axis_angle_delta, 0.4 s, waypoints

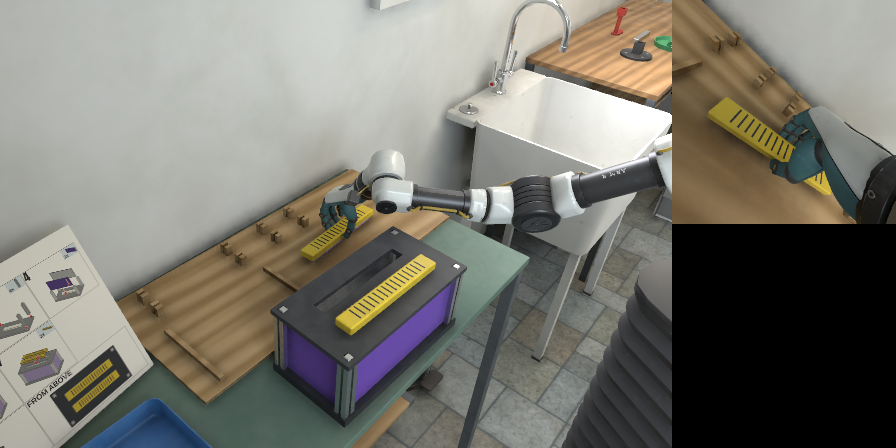R 546 -604 897, 0 0 -100, 61 -79 0, 34, tips 16 22 124, 21 71 125, 4 71 125, -13 70 122, -28 68 109. Base. Camera 934 443 1742, -27 -75 -60, -95 31 4

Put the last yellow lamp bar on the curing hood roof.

position: 0.0 0.0 2.1; gripper: 1.9; thumb: 0.0 1.4 -0.3; index: 0.0 -0.8 -0.1; middle: 0.0 -0.5 -0.1; ring: 0.0 -0.2 0.0; little: 0.0 -0.1 0.0
base: 0.0 0.0 0.0
